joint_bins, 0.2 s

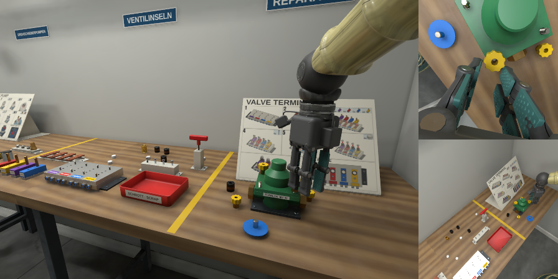R joints 145 23 28 92 -36 -67 -27, 781 -204 109, 0 1 -100, 82 -57 -1, 30. Torso joints 417. Base. Camera 313 -227 321, 84 48 -26, 50 -87 -1

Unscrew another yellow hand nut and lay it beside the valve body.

125 123 131 123 131 127 129 68 127 128 128 128
